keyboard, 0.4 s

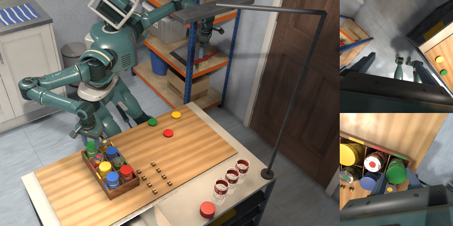R -316 1170 1074, 0 100 -1, -93 1 37, 51. L 231 1039 1701, 0 100 0, -33 0 -94, 110. Base. Camera 1292, 2 67 75, 100 -4 0

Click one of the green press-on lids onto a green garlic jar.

R> a2 f9 s1 x11
